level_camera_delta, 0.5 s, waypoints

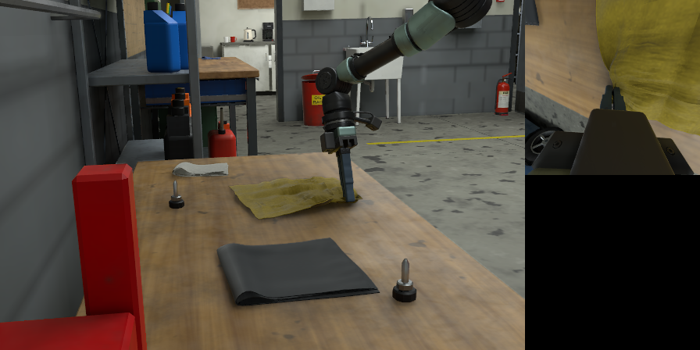R 168 337 1154, 8 92 -38, -20 39 90, 2. Camera 1104, -1 24 97, 100 3 0

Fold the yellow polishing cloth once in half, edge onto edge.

R495455523487500497502
